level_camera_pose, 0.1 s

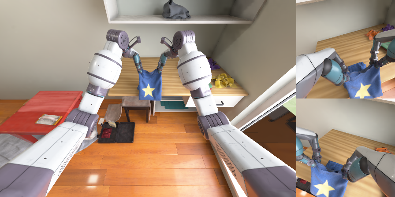R 81 369 641, -34 93 -15, -1 15 99, 0, tips 21 47 154, 32 62 155, 7 62 154. L -55 368 640, 34 93 -15, 0 -16 -99, 0, tips 21 -44 154, 29 -62 155, 5 -60 154. Base. Head 0 46. Camera 1351, 0 72 69, 100 0 0
R520592410466593485499515599000t500500500i500500500m500500500 L486592410534593485500484401000t500500500i500500500m500500500 B500500500 E500500

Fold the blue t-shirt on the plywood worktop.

R520597414465592481500520598000t504533486i496478490m500492495 L487597414534592481499480402000t504468487i499521491m501509495
